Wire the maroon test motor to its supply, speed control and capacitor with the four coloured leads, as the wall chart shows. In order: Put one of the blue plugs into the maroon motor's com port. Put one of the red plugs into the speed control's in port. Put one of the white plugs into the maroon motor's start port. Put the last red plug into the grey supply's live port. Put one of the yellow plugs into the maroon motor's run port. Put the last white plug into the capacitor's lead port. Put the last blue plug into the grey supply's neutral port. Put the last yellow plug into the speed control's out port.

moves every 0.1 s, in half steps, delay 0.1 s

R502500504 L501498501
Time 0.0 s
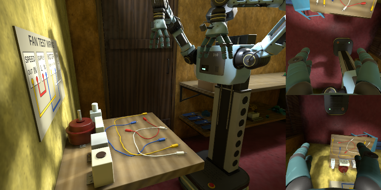C516 R522496481500600500541500409112t519434631i519566631m481566631r481434631e554460548 L578509429500600500459500591112t519566631i519434631m481434631r481566631e651465408

B503502500
B509505498
R500500500 B519511496
L497502497 B529517495
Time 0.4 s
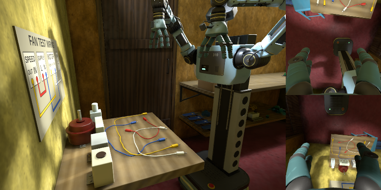C516 R521496481500600500541500409112t519434631i519566631m481566631r481434631e553460547 L577508428499600500459500591112t519566631i519434631m481434631r481566631e650465406

B538522494
B546526492
B552529491
B556532490
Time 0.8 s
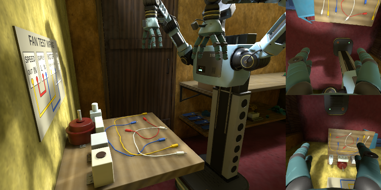C516 R507496465500600500539500408112t519434631i519566631m481566631r481434631e540460530 L561509411500600500461500592112t519566631i519434631m481434631r481566631e633465388

B559534490
B560535489
B559534490
B557532490
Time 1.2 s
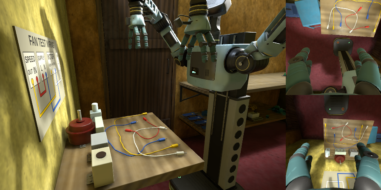C516 R489496445500600500536500407112t519434631i519566631m481566631r481434631e524460511 L541509390500600500464499593112t519566631i519434631m481434631r481566631e613465365

B553530491
B547527491
B540523493
B532518494
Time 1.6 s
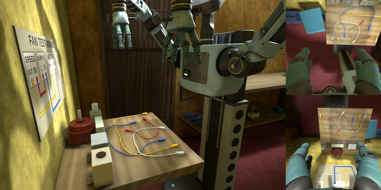C516 R475496432500600500534500406112t519434631i519566631m481566631r481434631e514460498 L526509375500600501466499594112t519566631i519434631m481434631r481566631e599465351

L505498506 B523513496
B513508498
hold
hold
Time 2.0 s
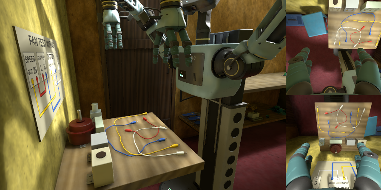C516 R468496425500600500533500406112t519434631i519566631m481566631r481434631e506460490 L519509368500600501467499594112t519566631i519434631m481434631r481566631e590465341

hold
hold
hold
hold
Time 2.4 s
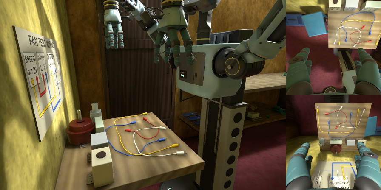C516 R469496426500600500533500406112t519434631i519566631m481566631r481434631e506460490 L520509369500600500467500594112t519566631i519434631m481434631r481566631e590465341

hold
hold
hold
R502492504e498494496 L500490503e497492500
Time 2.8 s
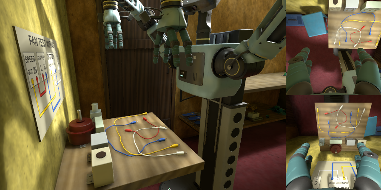C516 R469496426500600500533500406112t519434631i519566631m481566631r481434631e506460490 L520509369500600500467500594112t519566631i519434631m481434631r481566631e590465341

R500478503e498478496 L499476502e497476500
R500458503e498462496 L502458501e497458500
R502440501e499450494 L503442502e499446502
R503432502e500446493 L505434504e498442503
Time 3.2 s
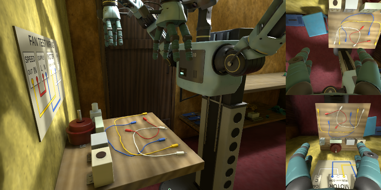C516 R468492426500600500533500406112t519434631i519566631m481566631r481434631e506457490 L519504369500600500467500594112t519566631i519434631m481434631r481566631e590462341

R503438502e499448494 L502436504e496442502
R502444504e498448496 L500442503e496444502
R500450503e498450499 L500448503e497446500
R500458503e496450502 L500458503e498450496
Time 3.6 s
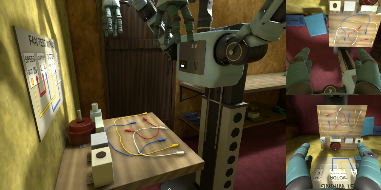C516 R469480426500600500533500406112t519434631i519566631m481566631r481434631e506446489 L519493369500600500467500594112t519566631i519434631m481434631r481566631e590451342

Re498464503 Le498466496
L503490502
hold
hold
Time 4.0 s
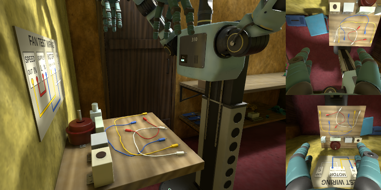C516 R469477426500600500533500406112t519434631i519566631m481566631r481434631e506441490 L520490369500600500467500594112t519566631i519434631m481434631r481566631e590446341

E498501
E482511
E456526
E434539
E431541
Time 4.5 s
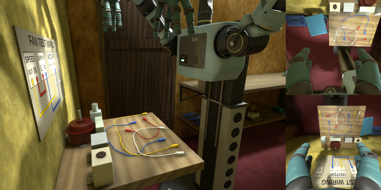C516 R469477426500600500533500406112t519434631i519566631m481566631r481434631e506441490 L520490369500600500467500594112t519566631i519434631m481434631r481566631e590446341

E450530
hold
hold
hold
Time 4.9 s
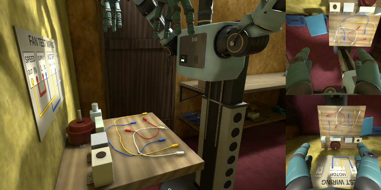C516 R469477426500600500533500406112t519434631i519566631m481566631r481434631e506441490 L520490369500600500467500594112t519566631i519434631m481434631r481566631e590446341

hold
hold
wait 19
R504512508500488500500t500506500i500494500m500494500r500506500
R506528513500472500500t500512500i500488500m500488500r500512500
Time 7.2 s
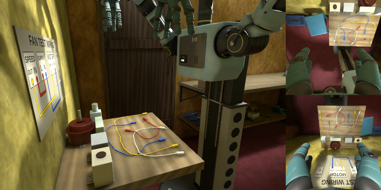C516 R469477426500600500534500406112t519436631i519564631m481564631r481436631e506441490 L520490369500600500467500594112t519566631i519434631m481434631r481566631e590446341

R507560522501446498500t500511500i500489500m500489500r500511500
R509586529501420498500t500511500i500489500m500489500r500511500
R510610533501400498500t500511500i500489500m500489500r500511500
R511620536501388498500t500511495i500489497m500489497r500511497
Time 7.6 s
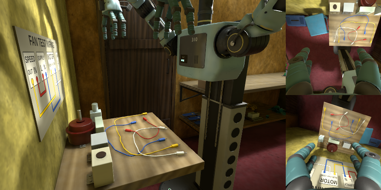C516 R470490429501600501568500427083t519451631i519550632m481550632r481450632e502444498 L520490369500600500467499594112t519566631i519434631m481434631r481566631e590446341

R509626535503384499500t500511489i500490492m500490492r500510492
R508628532503382499500t500516482i500486485m500486485r500514485e458546540
R507628528503382499500t500514485i500485483m500485483r500515483
R507628524502382501500t500510489i500487486m500487486r500513486
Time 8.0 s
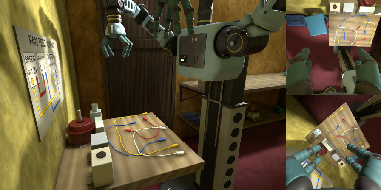C516 R471512435500600503599500486048t519470615i519534619m481534619r481466619e494452506 L519490369500600500467500594112t519566631i519434631m481434631r481566631e590446341

R505628521502382501500t500509494i500491490m500491490r500509490
R507628517502382501500t500508497i500492495m500492495r500508495
R507628515502382501500t500503499i500492497m500492497r500508497
R511628512501382503500t500503500i500497499m500497499r500503499e470556502
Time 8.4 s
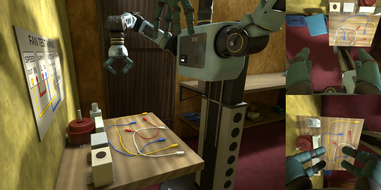C516 R471534438498600504585500553028t519479609i519523610m481523610r481477610e488462509 L519490369500600500467500594112t519566631i519434631m481434631r481566631e590446341

R514628509501380503500t500501500i500499499m500499499r500501499e471556498
R514628507501380503500t500504499i500496498m500496498r500504498e474554495
R517626506501380503500t500501500i500499500m500499500r500501500
R520628505499382502500t500502498i500496498m500496498r500504498
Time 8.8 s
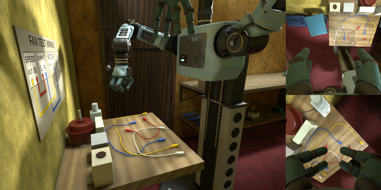C516 R473556439495600502531499595022t519482609i519520608m481520608r481480608e483471508 L520490369500600500467500594112t519566631i519434631m481434631r481566631e590446341

R524628504499386504500t500499501i500500501m500499501r500501501
R525626507499396504500t500499501i500500501m500500501r500500501
R528618512499416504500t500499501
R527606514497440501500e488568498
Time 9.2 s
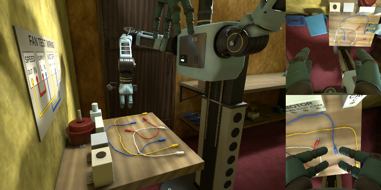C516 R477577439494600499470499595022t519481609i519519609m481519609r481481609e480482505 L519490369500600500467500594112t519566631i519434631m481434631r481566631e590446341

R523582514497466501500e492558499
R517558512e495544502
R509532510
R504514506500500500500
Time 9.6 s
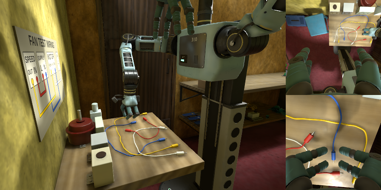C516 R480589441494600497456500590022t519481609i519519609m481519609r481481609e478490505 L519490369500600500467500594112t519566631i519434631m481434631r481566631e590446341

hold
hold
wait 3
R503498503
hold
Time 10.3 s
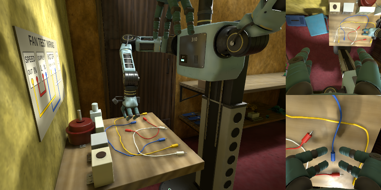C516 R480590442494600497456500590022t519481609i519519609m481519609r481481609e478490505 L520490369500600500467500594112t519566631i519434631m481434631r481566631e590446341

hold
hold
R502510501
R501522498e498524499
R501532498500498500500e497542501
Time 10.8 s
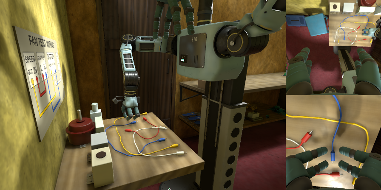C516 R480590442494600497456500590022t519481609i519519609m481519609r481481609e478492505 L520490369500600500467500594112t519566631i519434631m481434631r481566631e590446341

R500536500
R501534503
R501528503
hold
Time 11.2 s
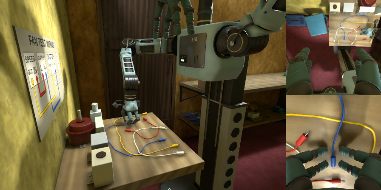C516 R480596441494600497455500589022t519481609i519519609m481519609r481481609e478497505 L519490369500600500467500594112t519566631i519434631m481434631r481566631e590446341

hold
R502502501
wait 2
Rt500505500i500495500m500495500r500505500
hold
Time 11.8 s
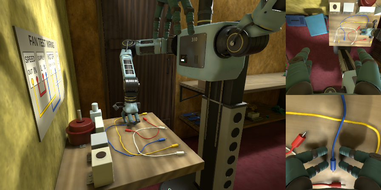C516 R480598441494600497455500589020t519482609i519519609m481518609r481482609e478498505 L520490369500600500467500594112t519566631i519434631m481434631r481566631e590446341

Rt500505500i500495500
Rt500505500i500495500m500496501r500504501
Rt500505500i500495500m500496501r500504501
Rt500505500i500495500m500496501r500504501
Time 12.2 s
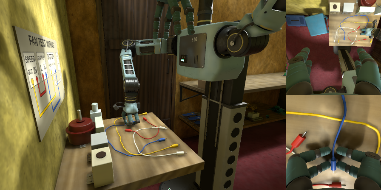C516 R480598441494600497455500589007t519489609i519512609m481513609r481487609e478498505 L520490369500600500467500594112t519566631i519434631m481434631r481566631e590446341

Rt500505500i500495500m500501500r500499500
Rt500505500i500495500
R501502503499500502500t500504500i500495500
Rt500501499i500498498m500496499r500504499
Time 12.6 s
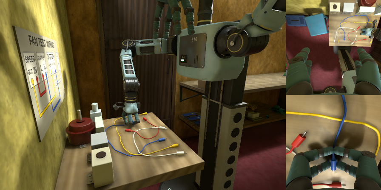C516 R480598441494600497455500589000t519494610i519507610m481514608r481487608e478498505 L520490369500600500467500594112t519566631i519434631m481434631r481566631e590446341

Rt500505494i500491492m500489494r500511494
Rt500510491i500485486m500483488r500517488
Rt500511489i500483483m500481484r500519484
Rt500511491i500484485
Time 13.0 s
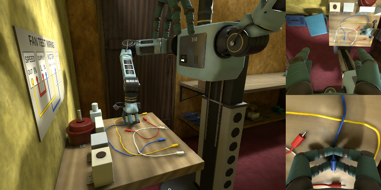C516 R480598441493600497455500589000t519495608i519506608m481511608r481489608e478498505 L520490369500600500467500594112t519566631i519434631m481434631r481566631e590446341

hold
Rm500482485r500518485
R499498502500502500500
R497488501500514500500
R495472502500528500500
R492452504500550500500
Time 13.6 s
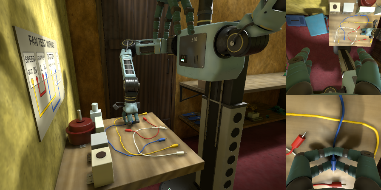C516 R480596441494600498461500592000t519495608i519506608m481511608r481490608e478497505 L519490369500600500467500594112t519566631i519434631m481434631r481566631e590446341

R489436507500570500500
R487436506500588500500
R485444505500598500500
R486460504500604500500e501484504
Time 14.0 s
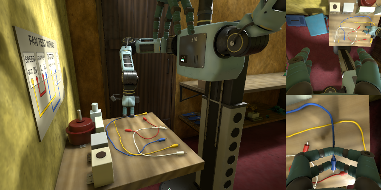C516 R478586442493600501506500600000t519495608i519506608m481511608r481490608e479494509 L520490369500600500467500594112t519566631i519434631m481434631r481566631e590446341

R487474502500606500500
R489488500500606500500
R492496499500606500500
R492500497500606500500
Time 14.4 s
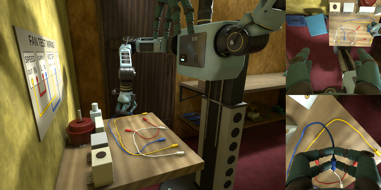C516 R476583442494600504556500583000t519495608i519506608m481511608r481490608e479493509 L519490369500600500467500594112t519566631i519434631m481434631r481566631e590446341

R495502496500606500500
R496504492500606500500e498508487
R497504490499606502500
R498504487499606502500
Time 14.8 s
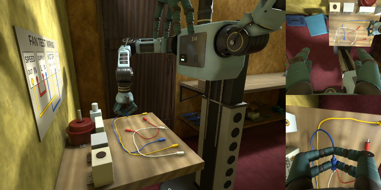C516 R474583441498600507596500527000t519495608i519506608m481511608r481490608e478495506 L519490369500600500467500594112t519566631i519434631m481434631r481566631e590446341

R499504485497606501500
R498504482498606499500
R498504480498606499500e499512485
R495504477498606499500e499510478
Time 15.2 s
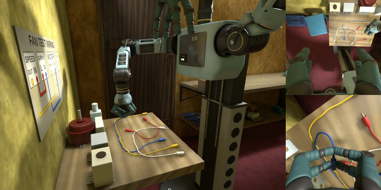C516 R474584438502600506594500466000t519495608i519506608m481511608r481490608e478497504 L520490369500600500467500594112t519566631i519434631m481434631r481566631e590446341

R493504472500606500500e499506478
R482508468500604500500
R470516464500598500500
R457522466497580501500
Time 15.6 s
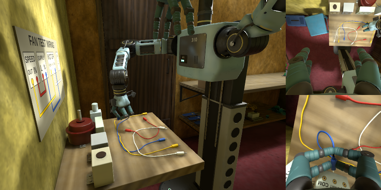C516 R472586434505600504563500422000t519495608i519506608m481511608r481490608e478498501 L520490369500600500467500594112t519566631i519434631m481434631r481566631e590447341

R454528469497556501500
R455526478499532502500
R465522486
R477512492
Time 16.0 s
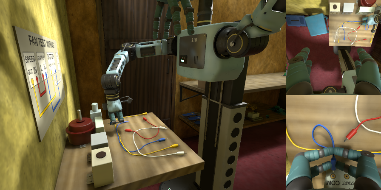C516 R464590428506600503535500406000t519495608i519506608m481511608r481490608e479503495 L519490369500600500467500594112t519566631i519434631m481434631r481566631e590447341

hold
R497500501
hold
hold
hold
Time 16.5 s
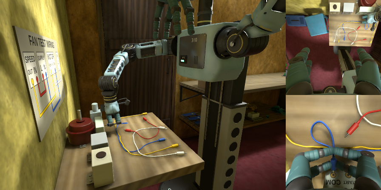C516 R462591428505600502534500406000t519495608i519506608m481511608r481490608e479504493 L520490369500600500467500594112t519566631i519434631m481434631r481566631e590447341

R497498501499500504500
R494498500498500506500
R490498499
R490500499499500504500
R490500499
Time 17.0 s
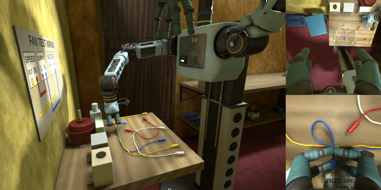C516 R461591427503600502534500406000t519495608i519506608m481511608r481490608e479504493 L520490369500600500467500594112t519566631i519434631m481434631r481566631e590447341

R492500499
hold
hold
R499498502
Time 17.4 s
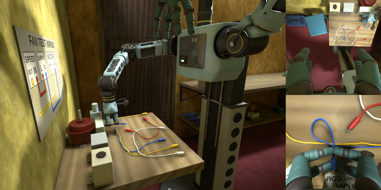C516 R460591427502600501534500406000t519495608i519506608m481511608r481490608e479504493 L520490369500600500467500594112t519566631i519434631m481434631r481566631e590447341

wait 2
R497498501
R496498499
R492498497
R490498499
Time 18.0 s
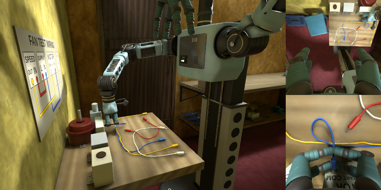C516 R459591427503600501534501406000t519495608i519506608m481511608r481490608e479504492 L520490369500600500467500594112t519566631i519434631m481434631r481566631e590447341

R488500498
R488500498
R488498498
R486498497
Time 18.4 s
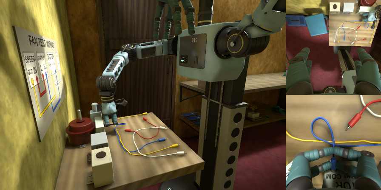C516 R458591426502600501534501406000t519495608i519506608m481511608r481490608e479505492 L520490369500600500467500594112t519566631i519434631m481434631r481566631e590447341

R484498497
R484500497
hold
hold
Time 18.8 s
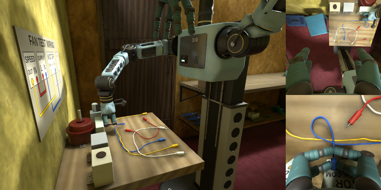C516 R457591426502600502535501406000t519495608i519506608m481511608r481490608e479505491 L520490369500600500467500594112t519566631i519434631m481434631r481566631e590447341

hold
hold
R497498501
R503498503
R505498504
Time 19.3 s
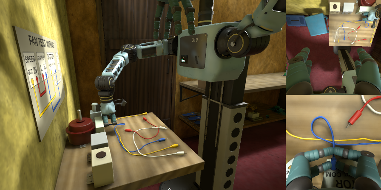C516 R457591426502600501534501406000t519495608i519506608m481511608r481490608e479505491 L520490369500600500467500594112t519566631i519434631m481434631r481566631e590447341

hold
hold
hold
hold
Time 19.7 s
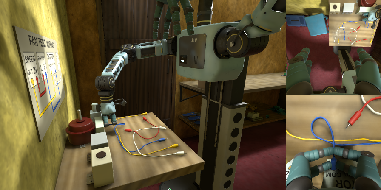C516 R457591426502600501534501406000t519495608i519506608m481511608r481490608e479505492 L519490369500600500467500594112t519566631i519434631m481434631r481566631e590447341

hold
Rt500509492i500486486m500484486r500516486
Rt500500497i500496494m500492493r500507493
Rt500490500i500508499m500503499r500496499
Rt500488502i500513502m500508501r500492501
Rt500488503m500508501r500491501
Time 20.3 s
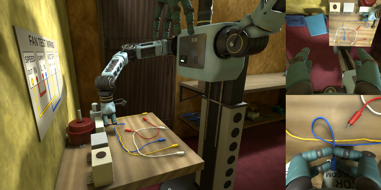C516 R457591426503600502534501406008t519487608i519511607m481514608r481486608e479505492 L520490369500600500467500594112t519566631i519434631m481434631r481566631e590447341

R501500503i500508502
Rt500497500m500502500r500497500
hold
Rr500501500
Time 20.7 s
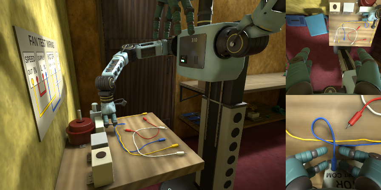C516 R457591426503600501534500406022t519481609i519519609m481519609r481480609e479505492 L519490369500600500467500594112t519566631i519434631m481434631r481566631e590447341

hold
R503492503
R505482504
R513462507
R524444510
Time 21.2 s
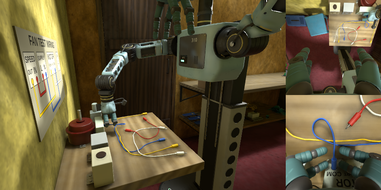C516 R458589426502600501534500406022t519481609i519519609m481519609r481481609e479503493 L520490369500600500467500594112t519566631i519434631m481434631r481566631e590447341

R532432528
R535430557
R531436587501500498500
R524444608
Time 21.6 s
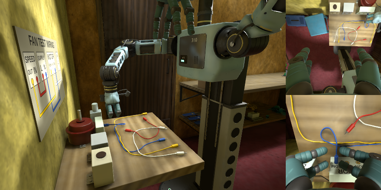C516 R463579432502600501534500406022t519481609i519519609m481519609r481481609e478498499 L520490369500600501467499594112t519566631i519434631m481434631r481566631e590447341

R519450621501502496500e519464615
R516452624e529466616
R515452626
R515452626501500496500
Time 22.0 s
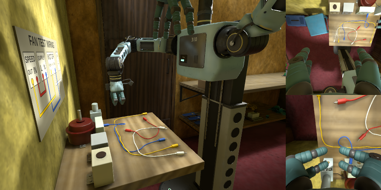C516 R466569454503600501533500406022t519481609i519519609m481519609r481481609e483490524 L519490369500600500467500594112t519566631i519434631m481434631r481566631e590446341

R515454626504500495500
R515454626
R516454624
R516452624
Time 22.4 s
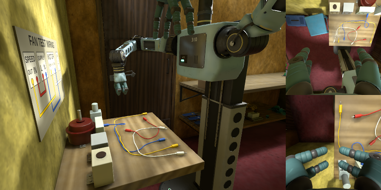C516 R468561475504600501533500406022t519481609i519519609m481519609r481481609e494489543 L519490369500600500467500594112t519566631i519434631m481434631r481566631e590447341

R515454620501500496500
R513458613
R511466595503502497500
R509474571
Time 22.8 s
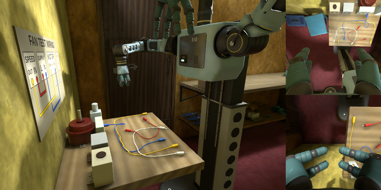C516 R470554494506600501533499406022t519481609i519519609m481519609r481481609e508493557 L520490369500600500467500594112t519566631i519434631m481434631r481566631e590446341

R506484542
R503492520503500499500
hold
hold
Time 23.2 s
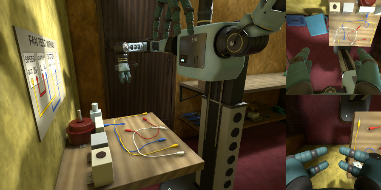C516 R471552499506600502533500405022t519481609i519519609m481519609r481481609e512494560 L519490369500600500467500594112t519566631i519434631m481434631r481566631e590446341

hold
hold
L504498495500496500500
L509500482501486503500
L513500462505468504500
